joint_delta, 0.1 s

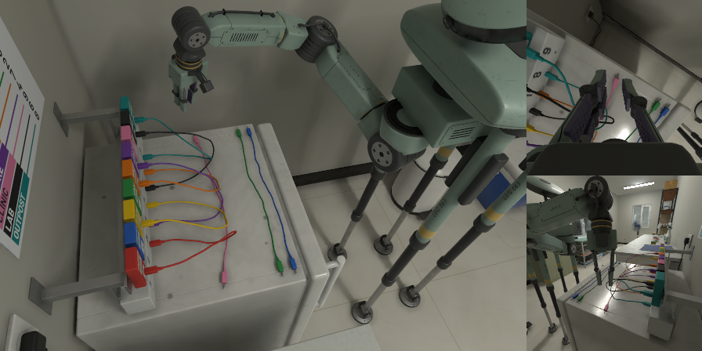R joints 72 111 -76 84 96 -102 74, 733 -284 153, 13 -22 -97, -86 -50 -1, 22. Torso joints 576. Base. Camera 761 526 821, -20 -59 -78, -96 26 5

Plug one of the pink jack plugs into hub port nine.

R507478459526476515621500 T499 B500500500
